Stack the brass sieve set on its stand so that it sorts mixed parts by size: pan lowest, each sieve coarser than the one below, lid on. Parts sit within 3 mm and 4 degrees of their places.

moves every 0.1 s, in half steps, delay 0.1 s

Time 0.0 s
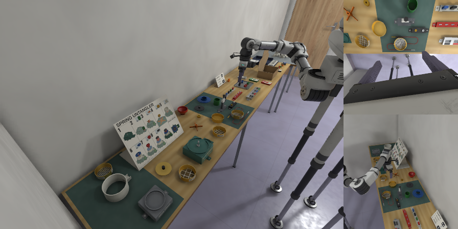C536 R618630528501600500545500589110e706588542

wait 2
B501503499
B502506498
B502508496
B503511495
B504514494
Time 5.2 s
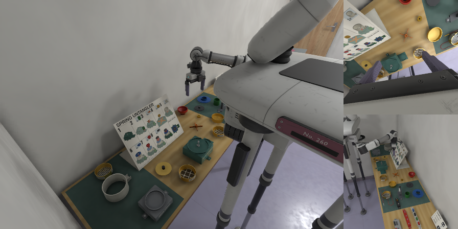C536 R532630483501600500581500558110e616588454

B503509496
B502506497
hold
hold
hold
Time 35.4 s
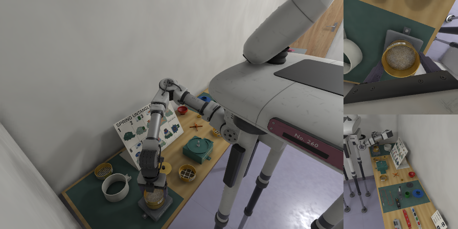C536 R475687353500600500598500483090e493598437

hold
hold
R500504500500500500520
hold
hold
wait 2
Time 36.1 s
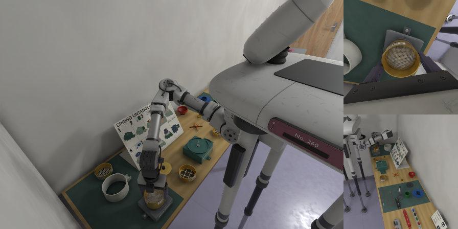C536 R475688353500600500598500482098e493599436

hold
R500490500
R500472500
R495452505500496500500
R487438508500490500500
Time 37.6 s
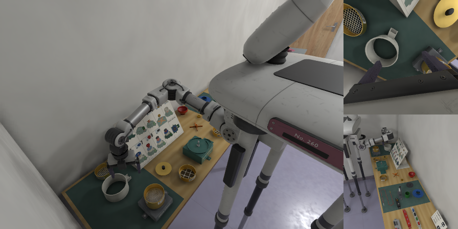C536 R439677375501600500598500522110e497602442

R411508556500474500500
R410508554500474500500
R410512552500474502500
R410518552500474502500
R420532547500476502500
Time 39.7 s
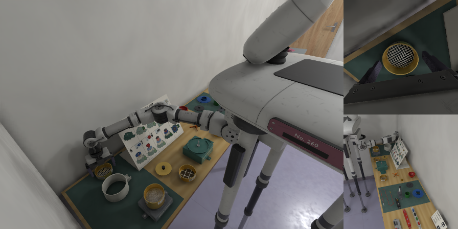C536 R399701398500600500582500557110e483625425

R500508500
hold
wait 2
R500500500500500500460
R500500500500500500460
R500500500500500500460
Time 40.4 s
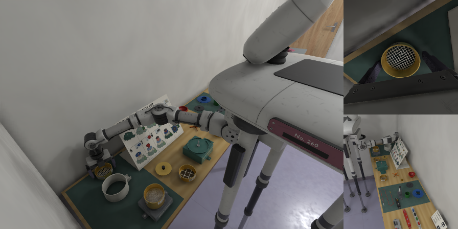C536 R399704398500600500582500557110e483626425

hold
R500500500500500500460
R500500500500500500460
R500500500500500500490
R500500500500500500490
R500490500500500500490
R500472500
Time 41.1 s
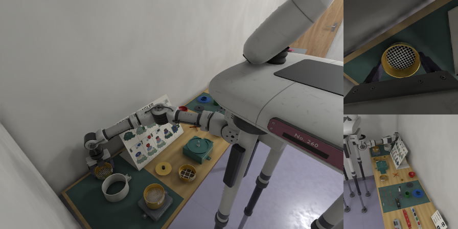C536 R399704398500600500582500557090e483626425

R500448500500504500500
R502428498500510500500
R513412492500516500500
R526404484500522500500
R547412474500526500500
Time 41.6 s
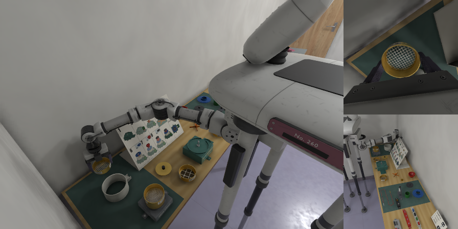C536 R400689397500600500586500552090e484618427

R565430461498528498500
R581450455498526498500
R590470450500526498500
R596482447500526500500
R596486445500528500500
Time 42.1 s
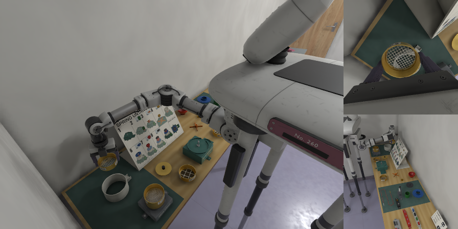C536 R417673387500600500595500530090e492605437

R596488445498528498500
R598490445498526498500
R598490445500526498500
R595488443500526498500e514464502
R596488445498528498500
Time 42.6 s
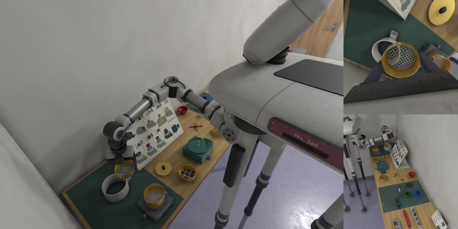C536 R443670373500600500600500506090e499597443

R596490445498528498500
R592492447500522498500e498504500
R582492453500516500500e494512499
R567498461500510500500e493504495
R554502469
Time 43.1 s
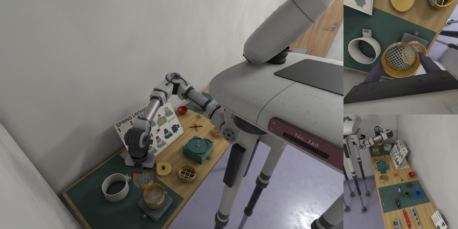C536 R467667360500600500599500484090e500593443

R537506477
R520508487
R509508495
R504508497
hold
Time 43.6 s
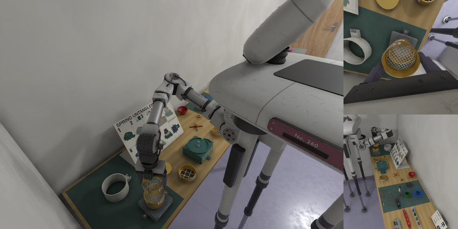C536 R475669355500600500598500482090e499593441

R500502500
hold
hold
hold
R497510494
R497522490
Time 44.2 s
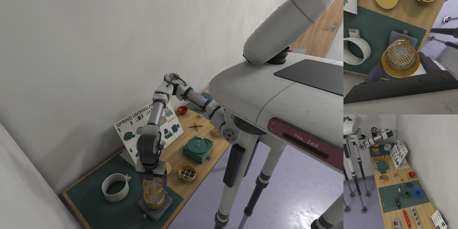C536 R475670355500600500598500483090e498593440

R497530490
R499532494
R500530498
R500526500
R500522500
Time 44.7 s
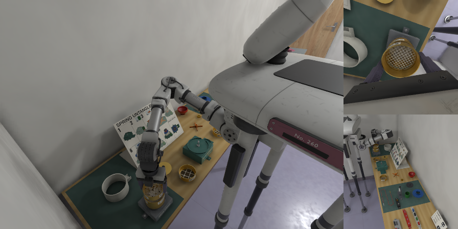C536 R475677353500600500598500483090e495597438

R500518500
R500514500
R500512500
R500508498
hold
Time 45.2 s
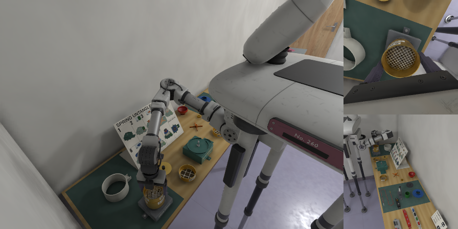C536 R475682353500600500598500483090e494599438

R500504500
hold
hold
R500504500500500500519
hold
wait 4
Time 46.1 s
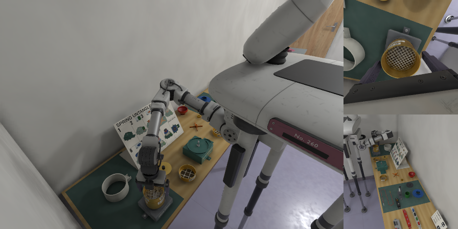C536 R475682353500600500598500483109e494599438

R500490500
R500472500
R501452506
R502438518
R504446546
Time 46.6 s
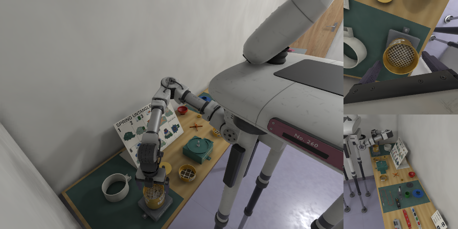C536 R475677353500600500598500483109e496596439

R506472578
R510496602
R511506610
R511508610
R513510609
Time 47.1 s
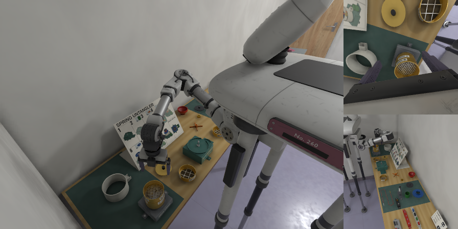C536 R477670373500600500598500483109e513594455

R515510609
R519510609
R526510605
R532510605
R538510602
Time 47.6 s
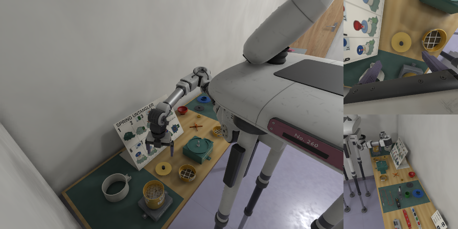C536 R482673402500600500598500483109e540597469

R544510601
R549510598
R553510596
R555510594
R557510593
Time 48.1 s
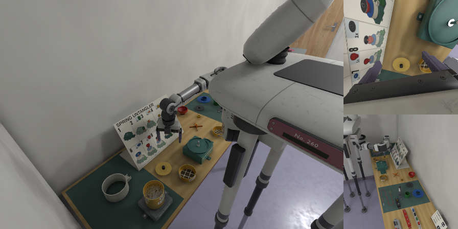C536 R493675428500600499599500483109e571600472

R561510591
R565510590
R566508588
R566508586
R565510582
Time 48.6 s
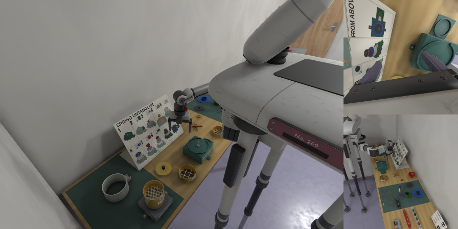C536 R509678451500600499599500483109e597602466

R563510576
R555508565
R545504552
R533504538502500500500
R522502525
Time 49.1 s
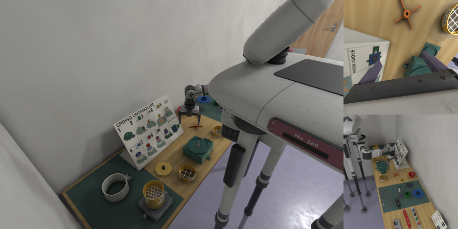C536 R525680470500600499599500483109e613604459

R512502513
R505502505
hold
R500500500
hold
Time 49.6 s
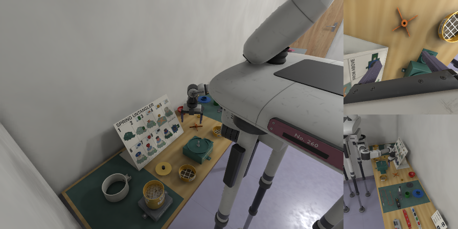C536 R528680473500600500599500483109e615604457

hold
B497498497
B489491490
B478481481
B469472472
B463468467
B462468466
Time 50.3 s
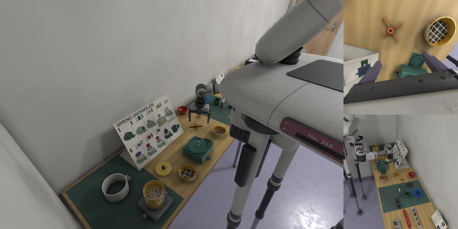C536 R544680474500600500598500478109e631604453

B466472470
B474479477
B486488486
hold
hold
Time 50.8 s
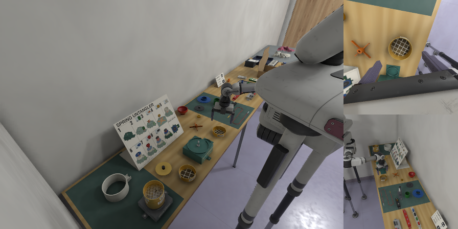C536 R578680472499600500595501469109e662604444

hold
hold
hold
hold
hold
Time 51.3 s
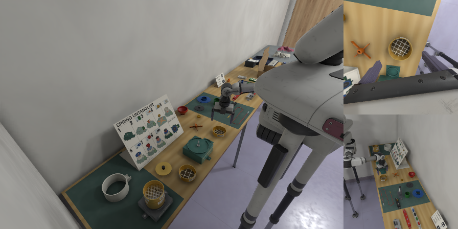C536 R577680473500600500595500469109e662604444

R500512500
R498528500
R498546500
R498554502
R498550502
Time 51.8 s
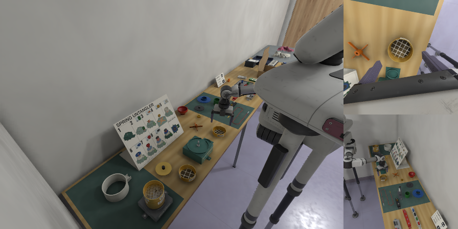C536 R577686473500600500595500469109e661607445

R498542500
R500530500
R500518500
R500508500
hold
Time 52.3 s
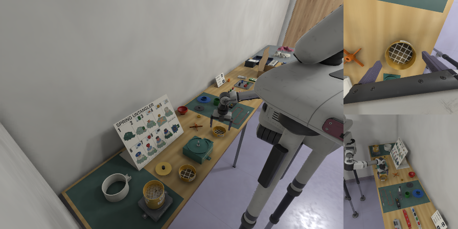C536 R577695473500600500595500469109e660612447

hold
R500510500
R500522498
R498532498
R498532500
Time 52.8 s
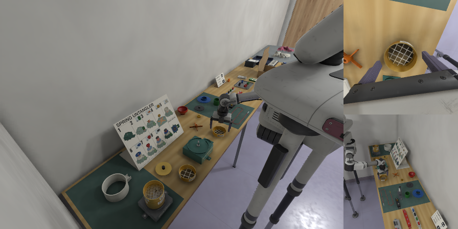C536 R577699473500600500595500469109e660613447

R498526500
R500516498
R500508500
hold
hold
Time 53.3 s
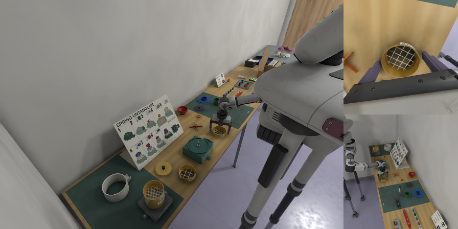C536 R577704473500600500595500469109e659616448

hold
R500500498500500500460
R500500500500500500460
R500500500500500500460
hold
R500500500500500500460
R500500500500500500460
R500500500500500500490
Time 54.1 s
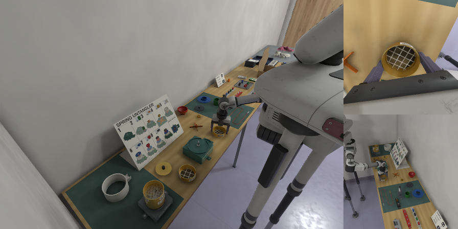C536 R577704473500600500595500469090e659617448

R500500500500500500490
R500490500500500500490
R500470500
R500446498
R496426497
R487412490
R473402477e490454499
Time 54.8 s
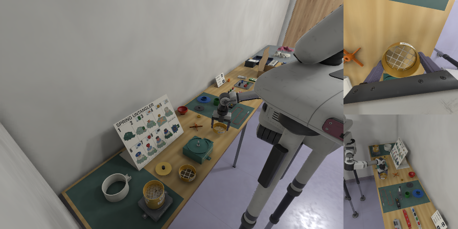C536 R576694472500600500595500469090e660611447

R454410460
R436430444
R423454434
R416472429
R415484425
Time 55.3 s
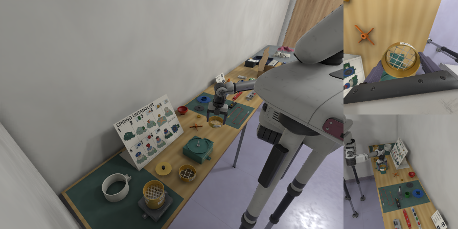C536 R563674461500600500595500468090e652600451

R415486421
R416488418
R418488418
R420486416
R422486414
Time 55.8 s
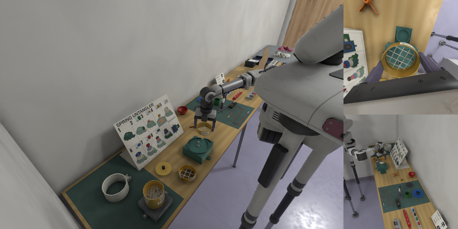C536 R541670441500600500595500468090e628595462

R424486413
R426486413
R428486411
R429488409e380510496
R429488409e378528492
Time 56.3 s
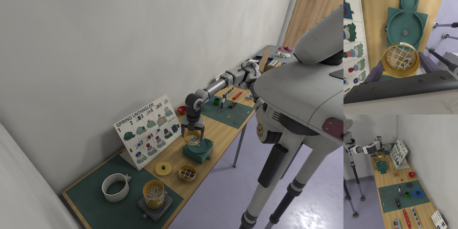C536 R522666418500600501595500468090e597591465

R431488408e381520482
R431486408e385500467
R433486406e391488456
R433486406498500500500
R431486408
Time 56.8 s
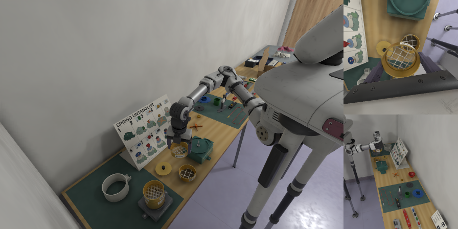C536 R503663394500600501595500468090e565593458

R431488408
R433486408
R438488411
R443490421
R451496434
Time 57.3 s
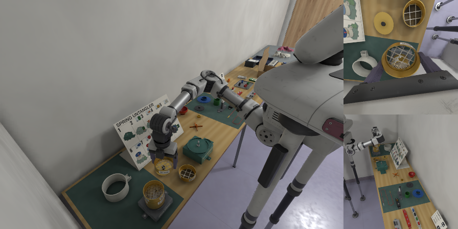C536 R486660370501600500595499468090e540592441

R461500449
R473506465
R485510480
R495510491
R498506498
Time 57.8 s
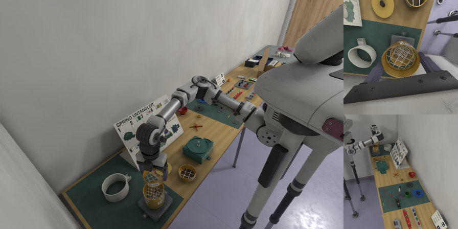C536 R477661357500600500595500468090e530594430

R500504500
hold
hold
R500500500
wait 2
R497504492
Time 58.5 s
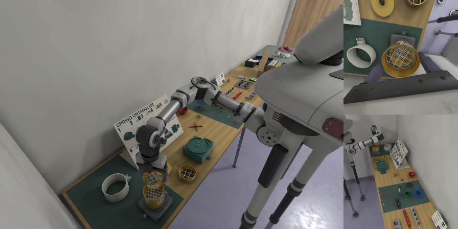C536 R476662357500600500595500468090e530595430

R496512484
R493520481
R494524485
R497528490
R497532494
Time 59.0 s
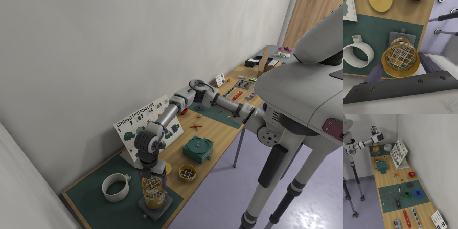C536 R475666354500600500595500469090e527597427

R499530496
R500524500
R500520500
R500518500
R500516500
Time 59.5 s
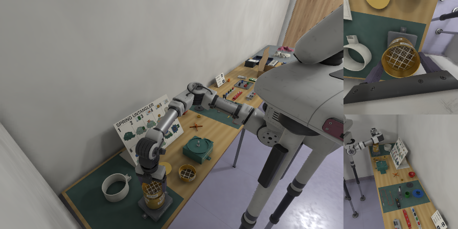C536 R475673353500600500595500468090e526600427

R500512500
R500506500
hold
hold
R500504500500500498520
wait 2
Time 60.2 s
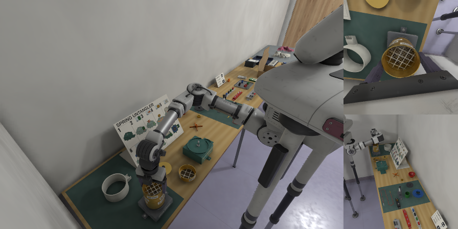C536 R475675353500600500595500468090e525601426

hold
hold
hold
R500490500
R500474500
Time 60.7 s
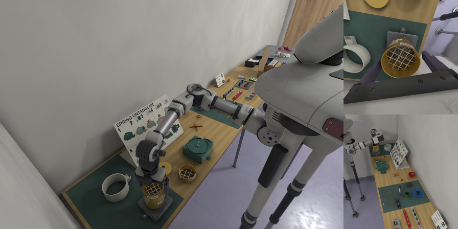C536 R475676353501600500595500468110e525602426

R504454503
R511440511
R530448528
R553478549
R569504565
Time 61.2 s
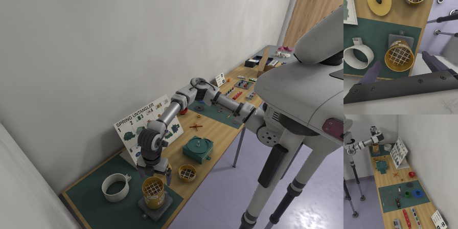C536 R479664357500600500595500468110e529596429

R574516571
R574520571500500500500
R574522571
R574524569
R574526569
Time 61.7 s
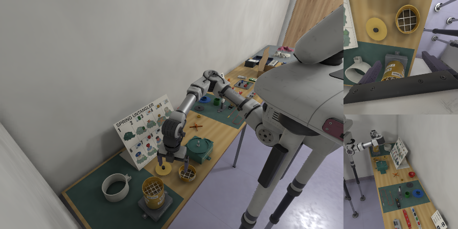C536 R499668375500600500595500468110e547594448

R567538566
R560556557
R546572544
R530580528
R514576514
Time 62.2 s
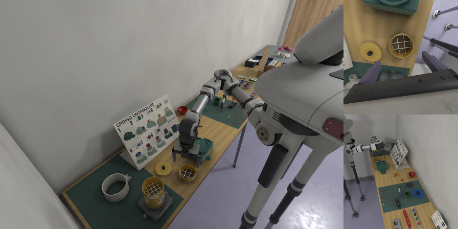C536 R514682390500600500595500468110e565598460

R505566505
R500548502
R500530500
R500516500
R500508500
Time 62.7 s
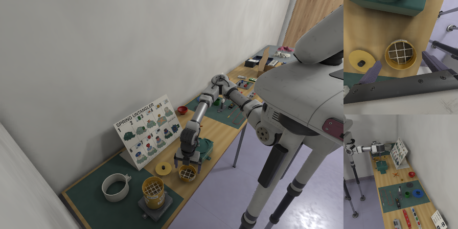C536 R515696391500600500595500468110e564606461

hold
hold
hold
R500510500
R500520500
R500528500
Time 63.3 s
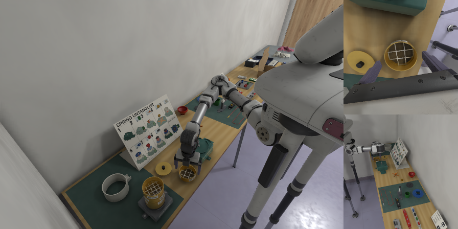C536 R515698391500600500595500468110e563607461

R500530500
R502524500
R500514500
R500506500
R500502500
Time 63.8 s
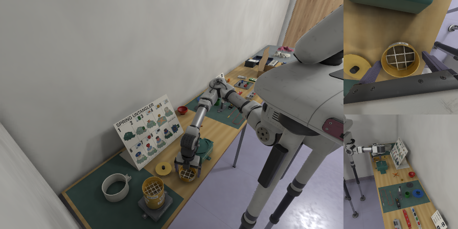C536 R515703391500600500595500468110e562611461

hold
hold
R500500500500500500460
R500500500500500500460
R500500500500500500460
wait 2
R500500500500500500460
R500500500500500500490
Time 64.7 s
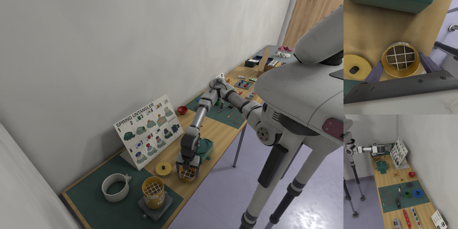C536 R516703391500600500595500468091e562611461

R500500500500500500490
R500490500500500500490
R500474500
R500452500
R498430498
R496412497
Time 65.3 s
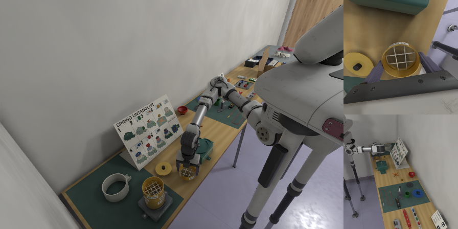C536 R515698391500600500595500468090e563608461

R490402489
R481400480
R468402472
R456412459
R447424449
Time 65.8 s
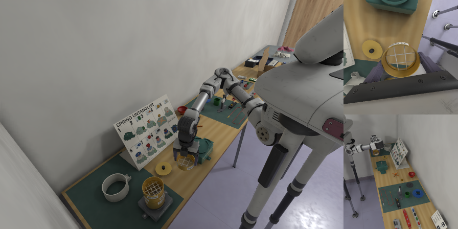C536 R511673387500600500595500468090e564595458

R435438440e431486455
R429454437e421518456
R424468431e416526449
R422474430
R427478433
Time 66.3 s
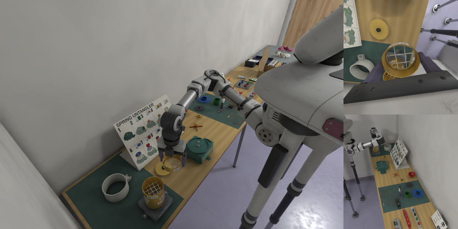C536 R494659372501600500595499468090e545594446

R435482440
R445488449
R454496460
R468502472
R482506484
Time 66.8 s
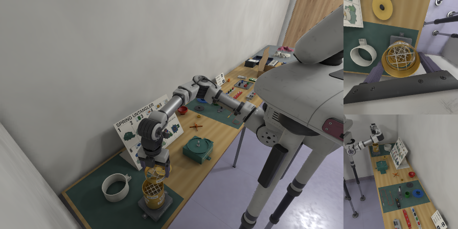C536 R478655357501600501595500468090e530594430

R491508493
R498508498
R500504500
R500502500
hold
